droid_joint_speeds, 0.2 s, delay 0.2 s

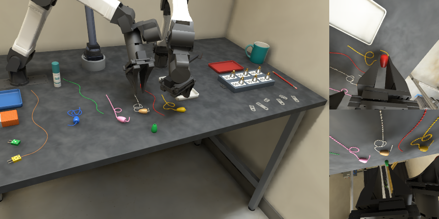R joints 60 27 87 42 127 55, 350 60 72, 68 -2 -74, 4 100 1, 22. L joints 23 32 79 76 100 -49, 409 218 66, -5 20 -98, 95 30 2, 19. Camera 1101 -306 582, -69 44 -57, 46 88 12

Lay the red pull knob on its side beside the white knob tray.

[0.10, 0.53, -0.71, 0.38, 0.03, 0.26, 0.71, -0.35, 0.17, 0.15, -0.04, 0.63, -0.26, 0.77]
